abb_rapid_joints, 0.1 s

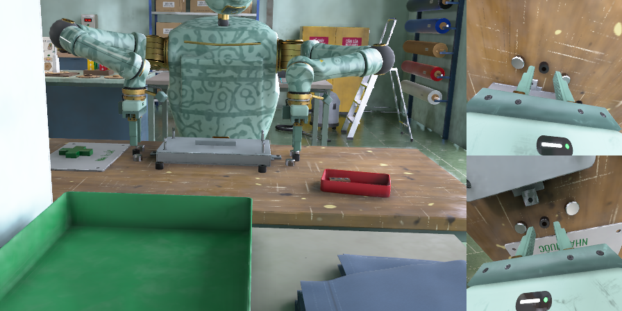R joints 125 53 -120 123 -112 86 -48, 444 -234 47, -1 0 -100, 100 0 -1, 37. L joints 108 57 -99 123 119 -100 7, 449 239 47, 0 0 -100, 100 0 0, 39. Torso joints 206. Base. Camera 1954 113 377, -97 -4 -24, -4 100 2
T_ROB_R: MoveAbsJ [124.5,52.6,-119.7,123.2,-111.9,86.2,-48.2], vmax, fine, tool0;
T_ROB_R: g_MoveTo 37.5;
T_ROB_L: MoveAbsJ [107.6,56.8,-99.4,122.6,118.7,-100.5,7.0], vmax, fine, tool0;
T_ROB_L: g_MoveTo 38.8;
Set_torso [206.4];
Set_base [0.0,0.0,0.0];

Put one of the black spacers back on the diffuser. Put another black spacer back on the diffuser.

T_ROB_R: MoveAbsJ [123.2,52.2,-119.9,122.9,-112.7,85.2,-47.4], vmax, fine, tool0;
T_ROB_L: MoveAbsJ [106.3,56.7,-99.5,122.4,117.0,-99.6,6.7], vmax, fine, tool0;
